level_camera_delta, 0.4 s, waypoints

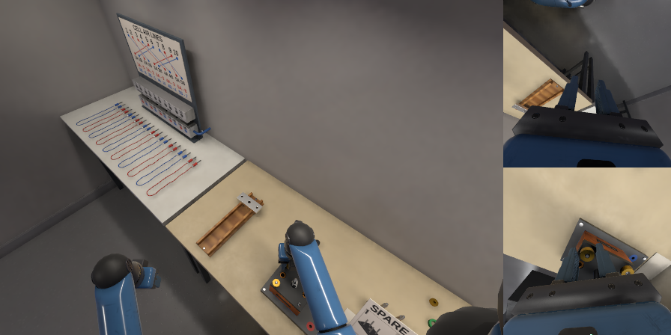R 133 832 295, 0 100 1, 100 0 -5, 34. L -308 764 219, 1 98 18, -100 1 0, 34. Base. Camera 1765, 0 74 67, 100 0 0

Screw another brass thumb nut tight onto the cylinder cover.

R500500499500543500483 L500500500 B500500500
